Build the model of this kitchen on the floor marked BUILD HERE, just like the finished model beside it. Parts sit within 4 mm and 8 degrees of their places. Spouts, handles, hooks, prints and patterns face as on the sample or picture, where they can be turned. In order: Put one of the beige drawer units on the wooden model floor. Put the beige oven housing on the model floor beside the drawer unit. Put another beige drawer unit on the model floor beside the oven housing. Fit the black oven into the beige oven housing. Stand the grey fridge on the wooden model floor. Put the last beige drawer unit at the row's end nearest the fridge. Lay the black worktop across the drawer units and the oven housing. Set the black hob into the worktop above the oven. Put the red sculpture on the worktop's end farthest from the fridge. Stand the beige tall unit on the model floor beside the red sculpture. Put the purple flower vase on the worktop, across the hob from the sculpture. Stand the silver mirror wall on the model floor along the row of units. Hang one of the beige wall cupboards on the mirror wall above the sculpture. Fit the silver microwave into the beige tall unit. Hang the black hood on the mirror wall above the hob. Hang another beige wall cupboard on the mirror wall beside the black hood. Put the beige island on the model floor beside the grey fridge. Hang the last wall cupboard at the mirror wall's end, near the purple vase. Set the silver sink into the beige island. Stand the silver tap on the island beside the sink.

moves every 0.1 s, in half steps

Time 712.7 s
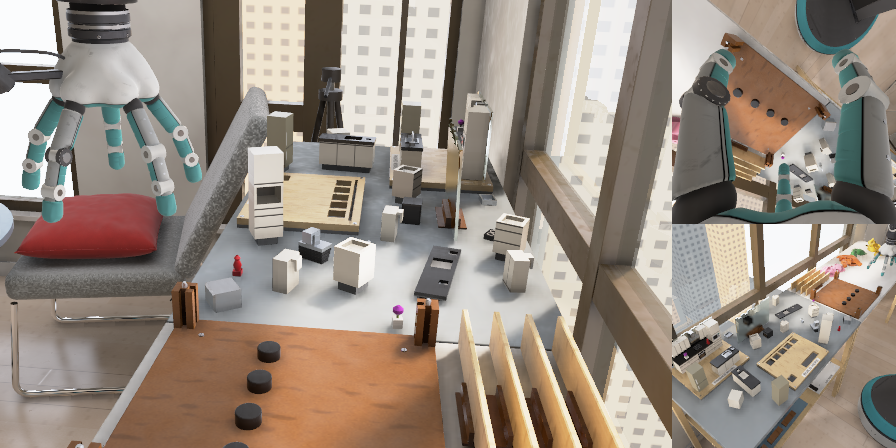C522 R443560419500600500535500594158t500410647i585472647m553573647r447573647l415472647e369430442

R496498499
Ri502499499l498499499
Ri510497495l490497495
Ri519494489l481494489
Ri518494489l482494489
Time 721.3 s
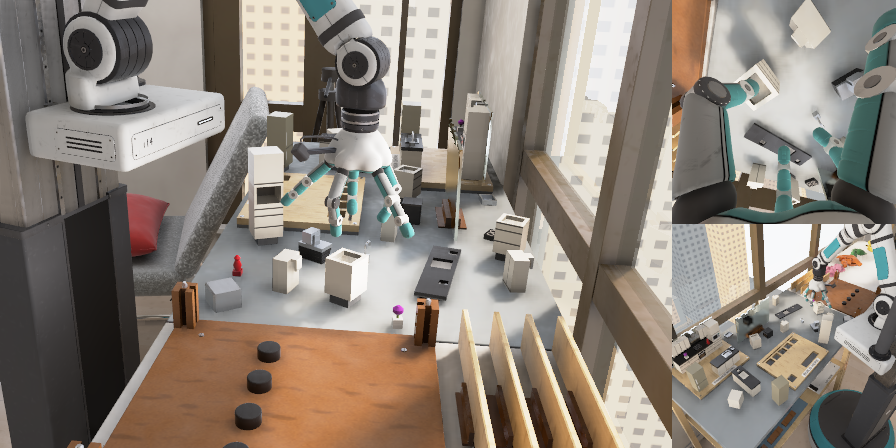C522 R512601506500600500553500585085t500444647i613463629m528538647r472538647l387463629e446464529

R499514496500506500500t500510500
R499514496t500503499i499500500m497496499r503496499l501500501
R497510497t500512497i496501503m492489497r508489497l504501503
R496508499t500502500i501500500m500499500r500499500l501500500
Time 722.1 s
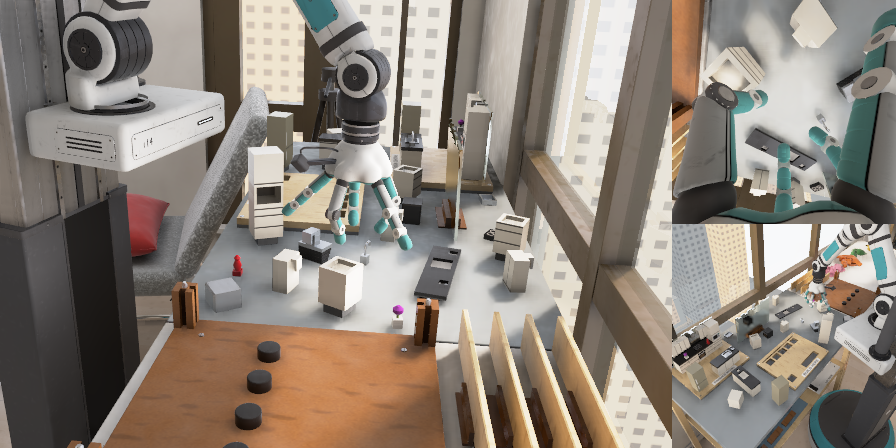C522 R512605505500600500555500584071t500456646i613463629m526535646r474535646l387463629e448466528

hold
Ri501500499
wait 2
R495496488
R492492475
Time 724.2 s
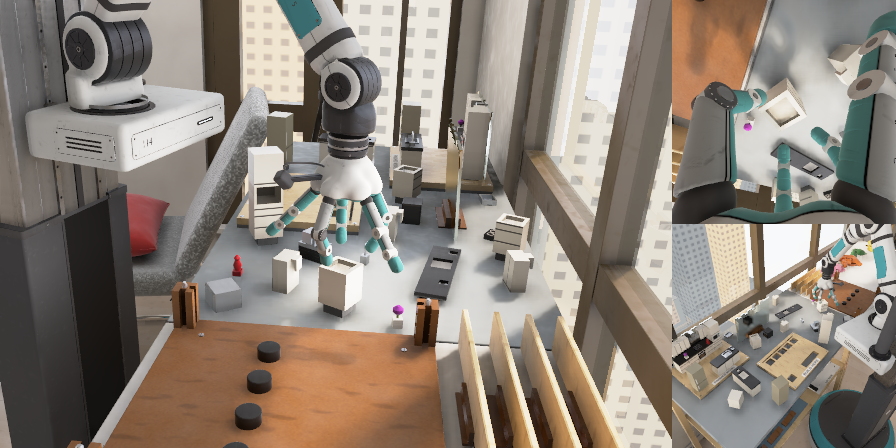C522 R507606486500600500553500585074t500455646i611464631m527536646r473536646l388464630e447468519

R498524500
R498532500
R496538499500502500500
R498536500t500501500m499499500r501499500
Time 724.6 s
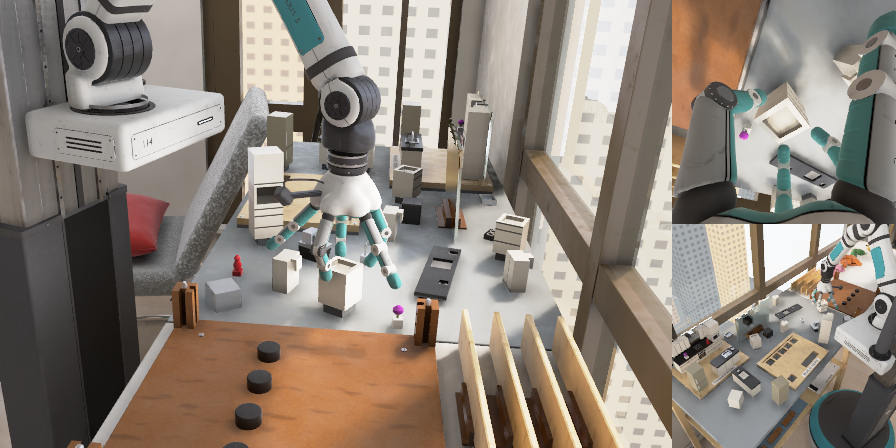C522 R507613486500600500554500584074t500455646i611464631m527536646r473536646l388464630e451471517

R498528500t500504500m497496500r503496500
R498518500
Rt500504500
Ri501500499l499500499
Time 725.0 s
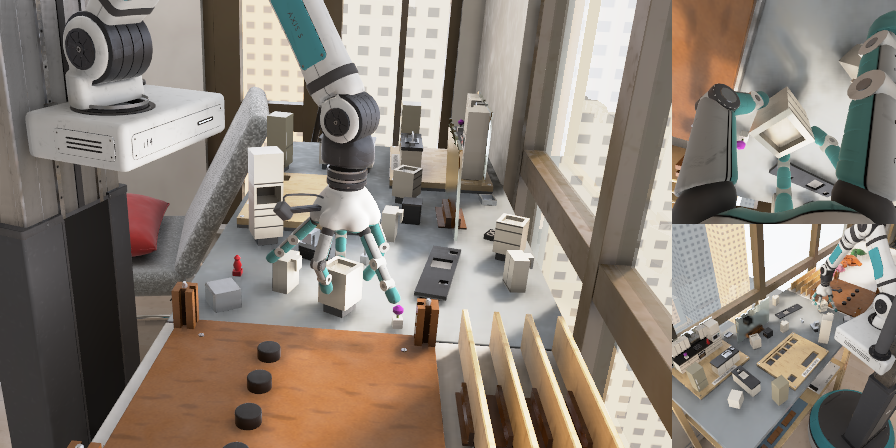C522 R507617486500600500554500584066t500459646i611464631m524533646r476533646l388464630e453473516

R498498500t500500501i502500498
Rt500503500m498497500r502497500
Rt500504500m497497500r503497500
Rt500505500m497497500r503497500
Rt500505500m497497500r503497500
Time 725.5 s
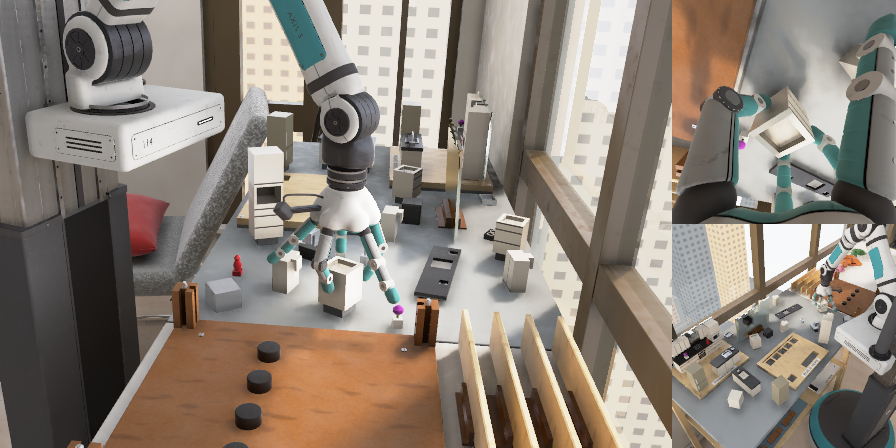C522 R507617486500600500554500584058t500463646i610465632m522530646r478530646l390464631e453473516

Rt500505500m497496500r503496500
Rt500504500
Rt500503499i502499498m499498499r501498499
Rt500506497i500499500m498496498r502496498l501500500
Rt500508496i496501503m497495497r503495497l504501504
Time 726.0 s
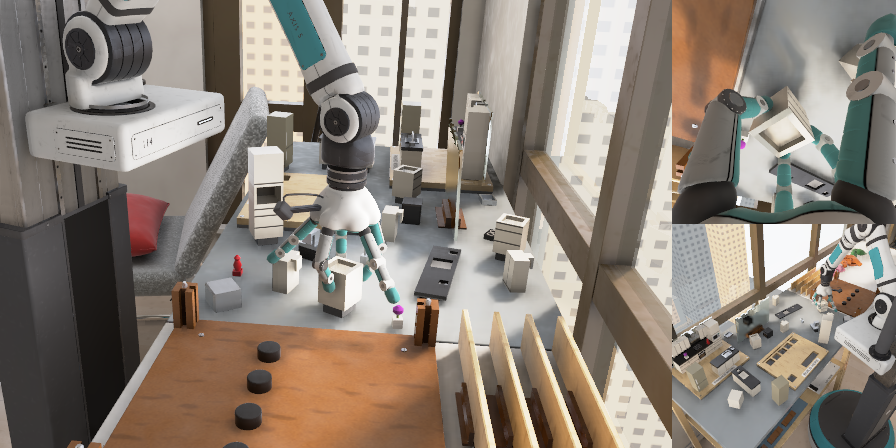C522 R507617486500600500554500584053t500465647i610464632m520528646r480528646l390464632e453473516

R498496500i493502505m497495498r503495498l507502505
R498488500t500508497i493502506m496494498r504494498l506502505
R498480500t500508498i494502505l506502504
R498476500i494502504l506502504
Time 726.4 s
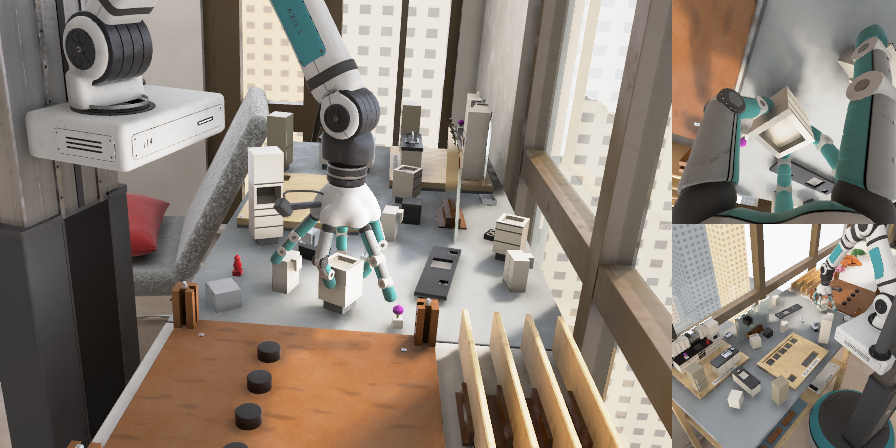C522 R507615486500600500554500584052t500466646i604466637m520528646r480528646l397466638e452472516

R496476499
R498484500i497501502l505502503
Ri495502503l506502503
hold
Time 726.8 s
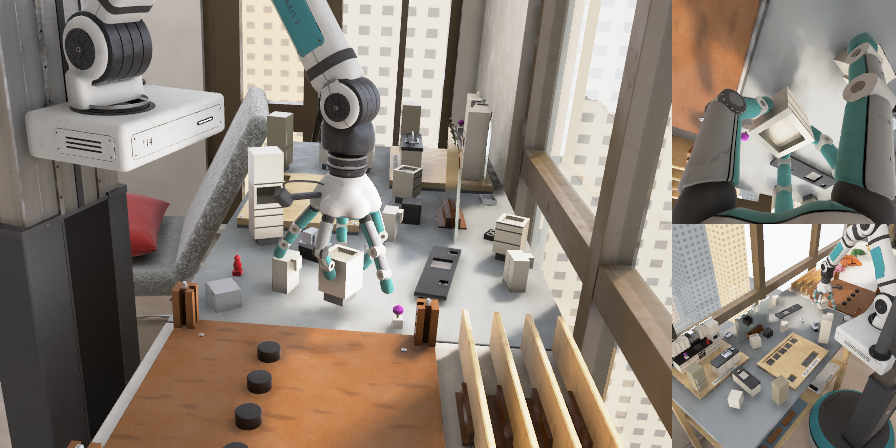C522 R507612486500600500554500584052t500466647i598468641m520528646r480528646l404469642e451471517

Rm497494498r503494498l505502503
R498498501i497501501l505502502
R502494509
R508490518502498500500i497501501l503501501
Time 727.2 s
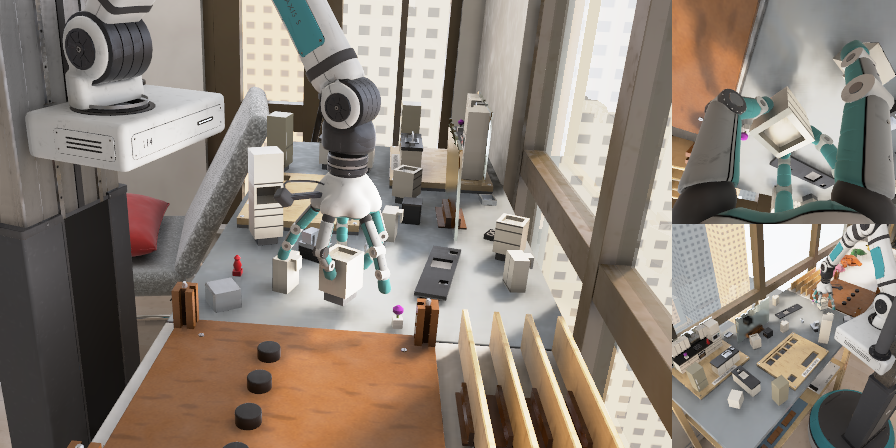C522 R508612486500600500554500584052t500466647i593470643m520528646r480528646l410471645e451471518

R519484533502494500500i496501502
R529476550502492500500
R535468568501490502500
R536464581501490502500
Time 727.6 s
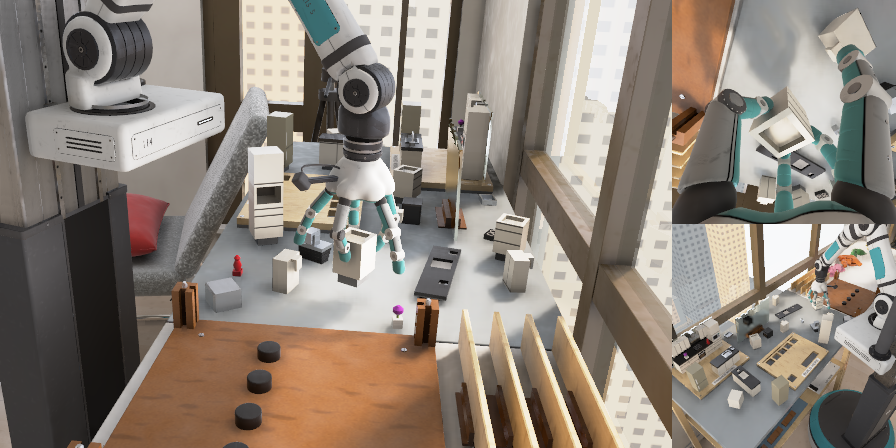C522 R514608497499600501549500587052t500466647i589471645m520528646r480528646l411471645e451469523

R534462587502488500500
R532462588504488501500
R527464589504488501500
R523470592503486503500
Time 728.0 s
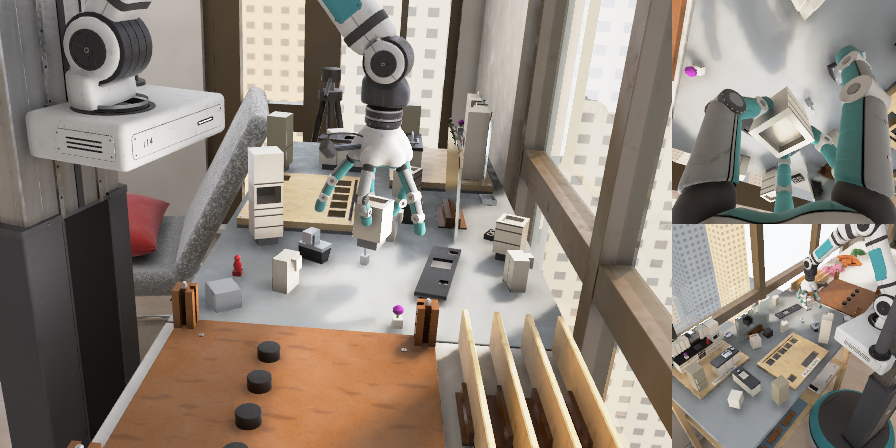C522 R521600516498600502541499591052t500466647i589471645m520528646r480528646l411471645e451467532

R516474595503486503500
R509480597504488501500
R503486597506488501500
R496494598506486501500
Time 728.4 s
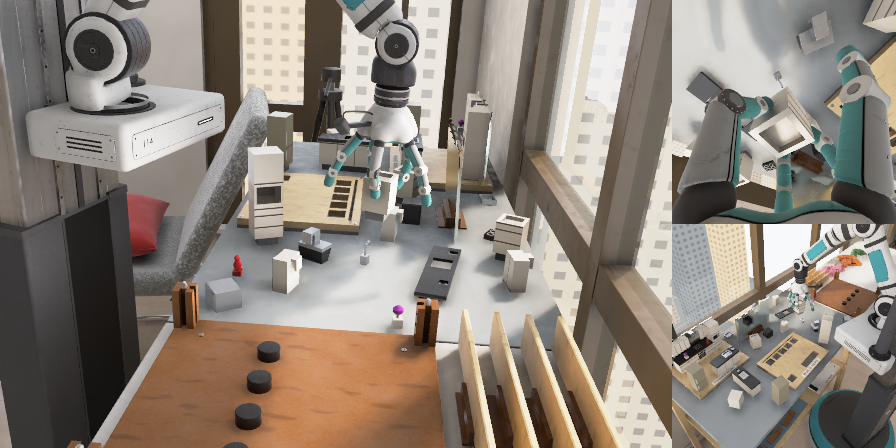C522 R524596538495600504532498595052t500466647i589471645m520528646r480528646l411471645e451466541

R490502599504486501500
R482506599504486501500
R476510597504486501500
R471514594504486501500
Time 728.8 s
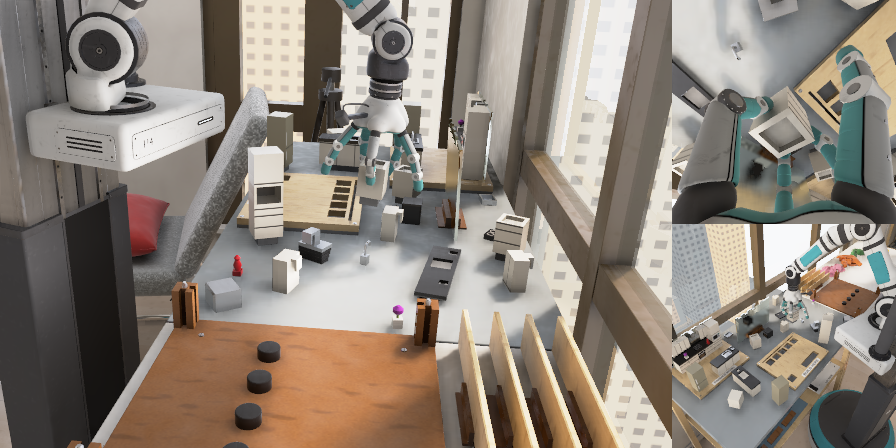C522 R521597560494600505522496598052t500466647i589471645m520528646r480528646l411471645e450466549

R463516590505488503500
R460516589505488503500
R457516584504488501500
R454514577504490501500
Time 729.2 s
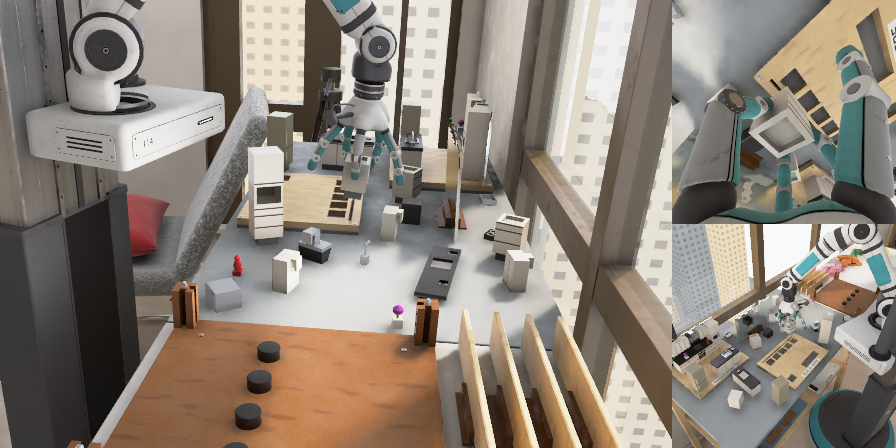C522 R513602580492599507513494599052t500466647i589471645m520528646r480528646l411471645e450466557

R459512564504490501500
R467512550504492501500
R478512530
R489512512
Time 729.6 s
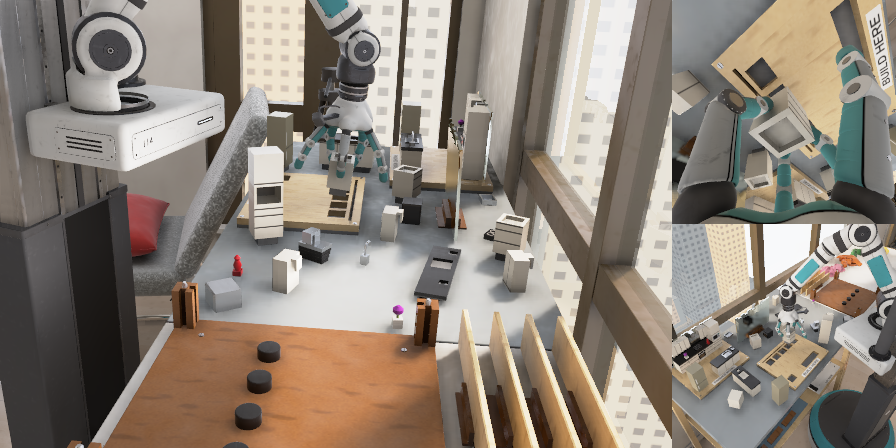C522 R507605591490599508507492599052t500466647i589471645m520528646r480528646l411471645e449467561

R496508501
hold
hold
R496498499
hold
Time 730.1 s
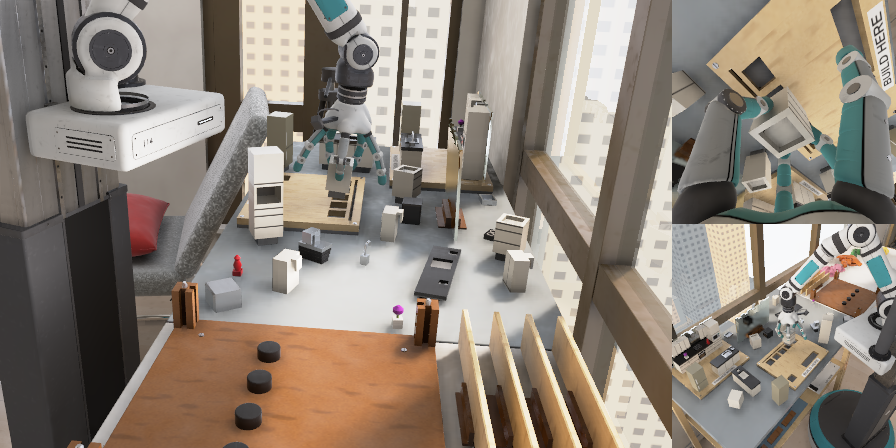C522 R506606592490599509508492599052t500466647i589471645m520528646r480528646l411471645e450467562

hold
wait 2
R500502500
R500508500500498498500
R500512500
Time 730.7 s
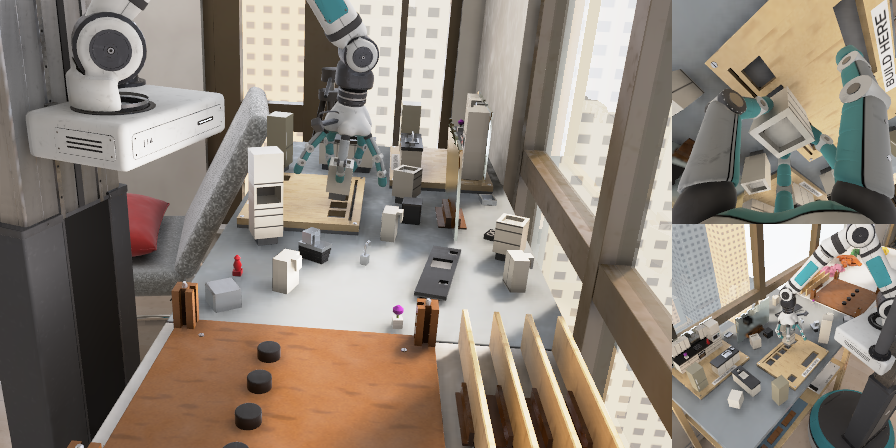C522 R507608592491599509507492599052t500466647i589471645m520528646r480528646l411471645e450468562

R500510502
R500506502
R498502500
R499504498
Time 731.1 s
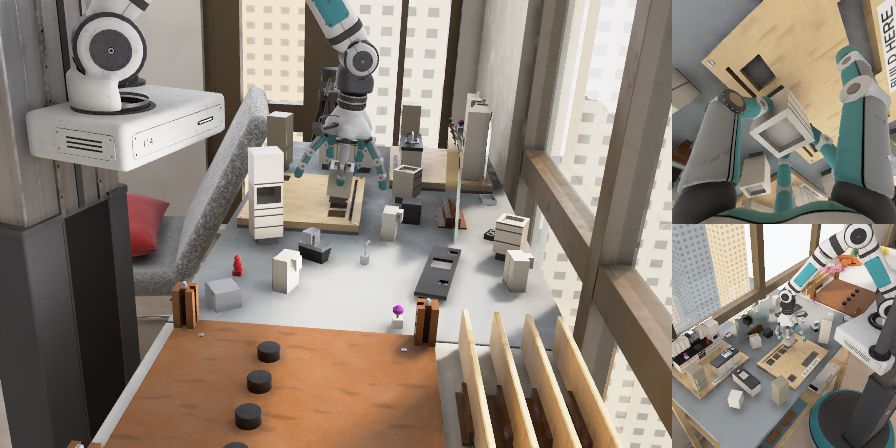C522 R507609592491599509507492599052t500466647i589471645m520528646r480528646l411471645e451469563

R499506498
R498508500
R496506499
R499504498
